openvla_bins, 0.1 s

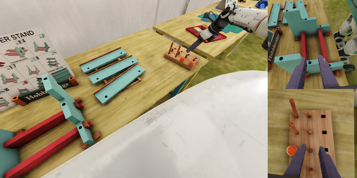R 410 -287 703, -22 28 93, 81 -48 34, 34. L -543 168 156, 54 7 84, 61 65 -45, 30. Base. Head -31 55. Camera 515, 0 -57 -82

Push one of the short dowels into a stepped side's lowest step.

128 132 132 128 128 128 68 128 128 128 128 128 128 61 128 128 128 128 128
